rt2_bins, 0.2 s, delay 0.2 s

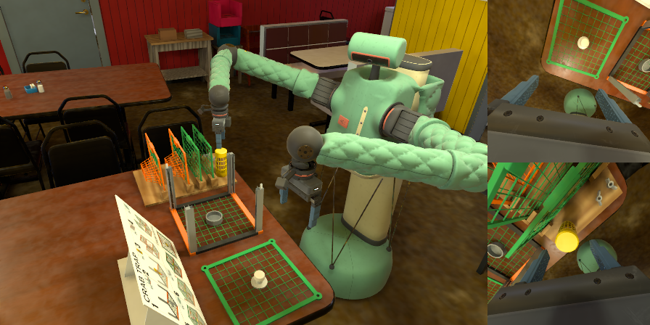R 680 -258 184, 0 0 -100, -64 -77 0, 78. L 799 374 287, 0 0 -100, 0 -100 0, 110. Camera 1337 916 903, -47 -71 -53, -84 55 0

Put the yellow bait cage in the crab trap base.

0 128 128 128 128 128 128 74 128 128 128 128 128 128 0
